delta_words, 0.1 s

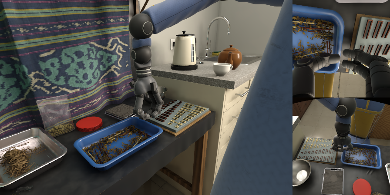R 2 322 645, 8 99 -7, 68 -1 73, 4, tips 0 -14 159, 15 13 160, -15 12 160. Base. Camera 385, -1 34 94, 100 4 0

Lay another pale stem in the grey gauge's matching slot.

R left 46 down 7 near 30 tipnear 2 ccw 1 tipright 1 open 1t500500500i500500500m500500500 B500500500
